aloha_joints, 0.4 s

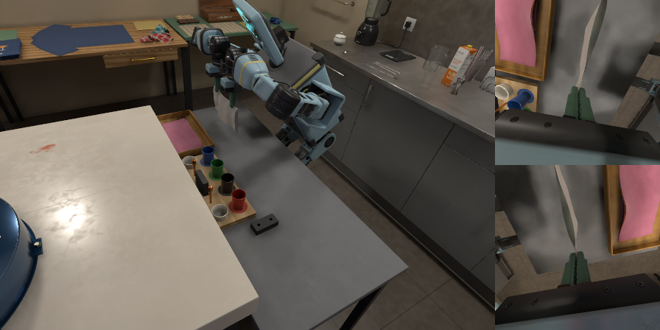R joints 146 31 -79 116 113 -101 -2, 406 -101 973, 4 -1 -100, 100 1 4, 2. L joints 150 25 -83 112 114 -97 1, 407 63 974, 5 1 -100, -100 -1 -5, 2. Torso joints 264. Base. Camera 942 1078 1604, -41 -65 -65, -87 48 7
[2.616, 0.434, -1.450, 1.960, 1.995, -1.699, 0.011, 0.02, 2.553, 0.541, -1.379, 2.030, 1.976, -1.767, -0.029, 0.02, 0.264, 0.000, 0.000, 0.000]

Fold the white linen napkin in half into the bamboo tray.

[2.609, 0.428, -1.455, 1.929, 1.978, -1.707, -0.015, 0.00, 2.544, 0.538, -1.382, 2.000, 1.957, -1.773, -0.058, 0.00, 0.264, 0.000, 0.000, 0.000]
